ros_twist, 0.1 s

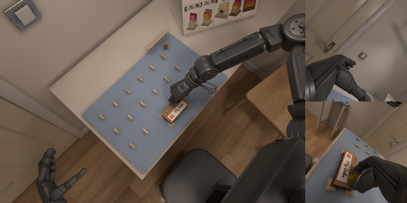R 444 -132 48, 0 -2 -100, 31 95 -2, 17, tips 13 25 104, 20 54 105, 5 55 105, -8 33 49, -18 33 44. L 505 291 340, 25 -97 1, -97 -25 1, 81, tips 13 10 103, 18 -89 104, 3 -89 105, -11 -90 102, -24 -88 86. Camera 342 178 868, 20 -26 -94, -74 -67 3

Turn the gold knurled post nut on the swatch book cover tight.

right_twist: {linear: {x: -0.005, y: -0.006, z: -0.005}, angular: {x: 0.00, y: 0.03, z: -1.52}}
right_gripper: {position: 0.002}
right_thumb: {thumb_x: -0.009, thumb_y: -0.003, thumb_z: 0.000}
right_index: {index_x: 0.000, index_y: 0.000, index_z: 0.000}
right_middle: {middle_x: 0.000, middle_y: 0.000, middle_z: 0.000}
right_ring: {ring_x: 0.000, ring_y: 0.000, ring_z: 0.000}
right_little: {little_x: 0.000, little_y: 0.000, little_z: 0.000}
left_twist: {linear: {x: 0.003, y: 0.000, z: -0.002}, angular: {x: 0.00, y: 0.00, z: 0.00}}
left_gripper: {position: 0.081}
left_thumb: {thumb_x: 0.000, thumb_y: 0.000, thumb_z: 0.000}
left_index: {index_x: 0.000, index_y: 0.000, index_z: 0.000}
left_middle: {middle_x: 0.000, middle_y: 0.000, middle_z: 0.000}
left_ring: {ring_x: 0.000, ring_y: 0.000, ring_z: 0.000}
left_little: {little_x: 0.000, little_y: 0.000, little_z: 0.000}
